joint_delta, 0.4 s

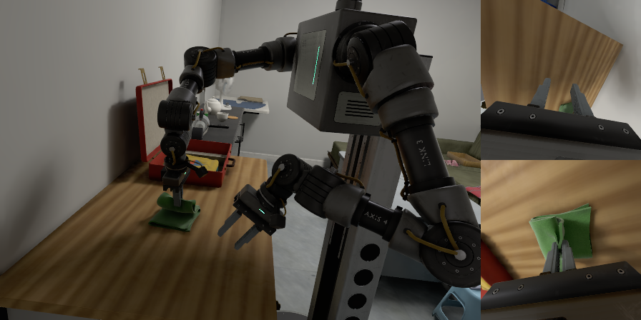R joints 80 -12 -122 70 -71 3 8, 466 -24 70, -6 -21 -98, 24 95 -21, 7. L joints -22 36 -19 142 -22 -74 145, 322 251 119, 57 -9 -82, 81 -12 57, 40. Torso joints 864. Base. Camera 398 898 520, -11 -94 -31, -99 9 10

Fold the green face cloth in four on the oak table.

R463430458364493541451499 L500500501500500501500500 B500500500
